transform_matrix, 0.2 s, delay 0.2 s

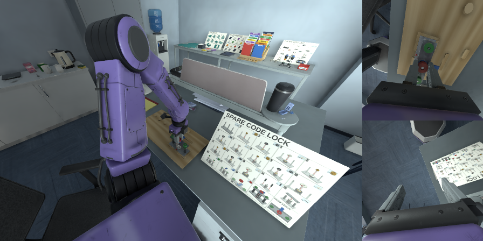R 461 -164 461, 0 0 -100, 0 100 0, 94. L 335 446 90, 0 0 -100, 95 30 0, 25. Base. Head 56 42. Camera 97 70 627, 42 62 -67, 83 -56 0
right matrix: -1.000 0.001 0.001 0.461 0.001 1.000 0.000 -0.164 -0.001 0.000 -1.000 0.461; gripper: 0.094
left matrix: -0.297 0.955 -0.002 0.335 0.955 0.297 0.004 0.446 0.004 -0.001 -1.000 0.090; gripper: 0.025
base: 0.000 0.000 0.000
head: 0.978 0.731

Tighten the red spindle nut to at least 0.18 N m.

right matrix: -1.000 0.000 0.001 0.461 0.000 1.000 0.000 -0.164 -0.001 0.000 -1.000 0.461
left matrix: 0.586 0.810 0.000 0.335 0.810 -0.586 0.002 0.445 0.002 -0.001 -1.000 0.091; gripper: 0.000
